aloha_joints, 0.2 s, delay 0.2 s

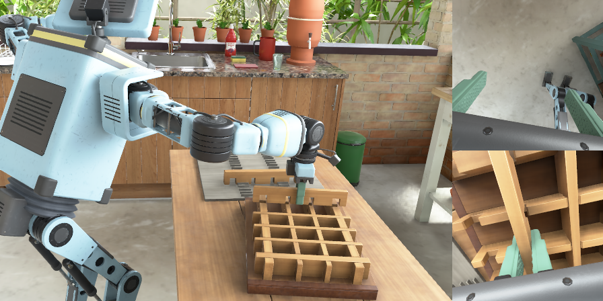R joints 118 107 -96 96 -91 85 41, 293 -665 94, 0 0 -100, -78 -62 0, 12. L joints 8 108 27 112 109 -90 30, 409 437 241, 0 0 -100, 0 -100 0, 110. Torso joints 404. Base. Camera -777 -1238 706, 73 58 -37, 64 -77 5
[0.140, 1.891, 0.476, 1.958, 1.899, -1.574, 0.516, 1.00, 2.060, 1.861, -1.681, 1.675, -1.585, 1.479, 0.713, 0.11, 0.404, 0.000, 0.000, 0.000]

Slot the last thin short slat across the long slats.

[0.137, 1.895, 0.478, 1.957, 1.901, -1.571, 0.517, 1.00, 2.044, 1.857, -1.706, 1.670, -1.584, 1.438, 0.712, 0.00, 0.404, 0.000, 0.000, 0.000]
